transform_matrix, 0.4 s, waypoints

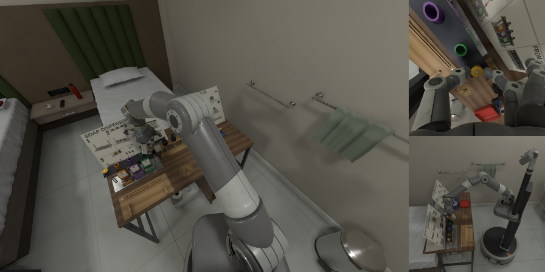R 567 426 147, 0 0 -100, 99 -12 0, 25, tips 0 -25 175, 30 108 169, 0 23 178, -30 107 169. Base. Camera 19 151 824, 67 -6 -74, -8 -100 0
matrix: 0.121 0.993 0.005 0.567 0.993 -0.121 0.002 0.426 0.002 0.005 -1.000 0.147; gripper: 0.025; thumb: 0.000 -0.025 0.175; index: 0.030 0.108 0.169; middle: 0.000 0.023 0.178; ring: -0.030 0.107 0.169
base: 0.000 0.000 0.000

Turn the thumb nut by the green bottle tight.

matrix: -0.641 0.768 0.004 0.566 0.768 0.641 0.005 0.426 0.002 0.006 -1.000 0.148; gripper: 0.032; thumb: 0.000 -0.028 0.175; index: 0.030 0.112 0.167; middle: 0.000 0.027 0.178; ring: -0.030 0.111 0.167
